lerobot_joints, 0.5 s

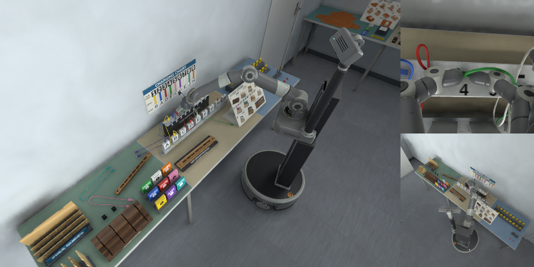R joints -7 62 26 61 131 -56 -4, 875 181 154, 52 -21 -83, -30 -95 5, 7, tips 0 -18 159, 30 95 176, 0 13 162, -30 104 173. Torso joints 797. Base. Camera 176 1356 1442, 27 -59 -76, -91 -41 0
{"j1.pos": -6.6, "j2.pos": 61.9, "j3.pos": 26.1, "j4.pos": 61.0, "j5.pos": 130.7, "j6.pos": -55.7, "j7.pos": -3.6, "grip.pos": 5, "thumb_x.pos": 0.0, "thumb_y.pos": -18.3, "thumb_z.pos": 159.1, "index_x.pos": 30.3, "index_y.pos": 95.4, "index_z.pos": 175.9, "middle_x.pos": 0.0, "middle_y.pos": 12.5, "middle_z.pos": 161.8, "ring_x.pos": -30.3, "ring_y.pos": 104.0, "ring_z.pos": 172.8, "t1.pos": 797.1, "forward.pos": 0.0, "left.pos": 0.0, "turn_left.pos": 0.0}

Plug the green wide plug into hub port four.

{"j1.pos": -6.6, "j2.pos": 61.7, "j3.pos": 26.2, "j4.pos": 60.8, "j5.pos": 130.8, "j6.pos": -56.0, "j7.pos": -3.6, "grip.pos": 11, "thumb_x.pos": 0.0, "thumb_y.pos": -21.3, "thumb_z.pos": 158.0, "index_x.pos": 30.3, "index_y.pos": 123.7, "index_z.pos": 157.1, "middle_x.pos": 0.0, "middle_y.pos": 19.3, "middle_z.pos": 159.6, "ring_x.pos": -30.3, "ring_y.pos": 124.1, "ring_z.pos": 157.4, "t1.pos": 797.2, "forward.pos": 0.0, "left.pos": 0.0, "turn_left.pos": 0.0}
